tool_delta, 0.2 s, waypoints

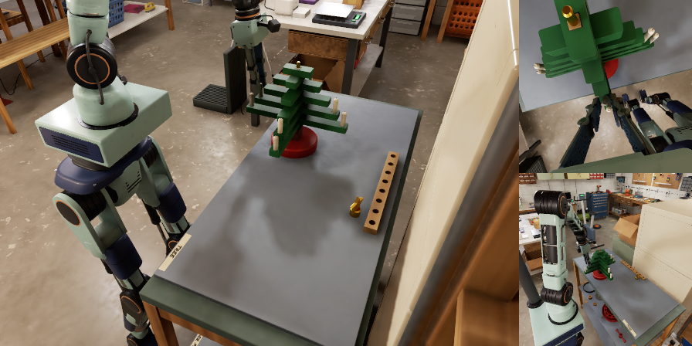R -7 513 1010, 14 99 -5, -41 1 -91, 23. Base. Camera 707, -1 64 77, 100 1 0

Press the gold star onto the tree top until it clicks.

R503500480499500500500 B500500500
